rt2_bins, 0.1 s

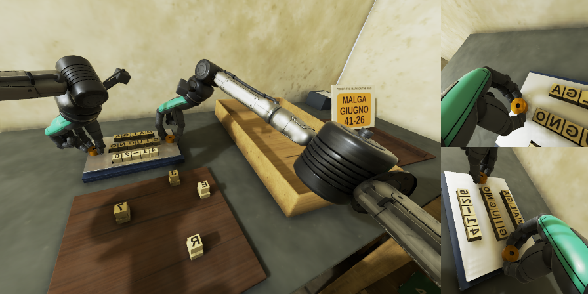R 722 11 42, -11 9 -99, 54 84 1, 26, tips 15 24 125, 25 64 126, 7 66 125, -10 41 66, -21 39 60. L 679 203 45, 12 -6 -99, -49 -87 -1, 26, tips 15 -26 124, 24 -67 125, 6 -66 126, -10 -40 66, -22 -39 60. Base. Head -13 14. Camera 259 -21 330, 79 -22 -58, -21 -97 8

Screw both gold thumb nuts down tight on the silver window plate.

0 128 128 128 128 128 128 192 128 128 128 128 130 128 128 128 128 128 128 128 128 128 128 128 128 128 128 128 128 195 128 126 128 128 130 128 128 128 128 128 128 128 128 128 128 128 128 128 128 128
